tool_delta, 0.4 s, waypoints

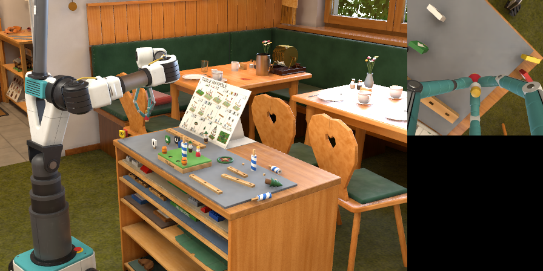R -281 729 2457, 0 100 1, -72 -1 70, 9, tips 0 -11 198, 10 6 199, -9 5 199. Base. Camera 1628, 0 32 95, 100 0 0

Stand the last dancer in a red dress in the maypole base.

R571333478501501500491t500508497i486494495m513493495 B500500500
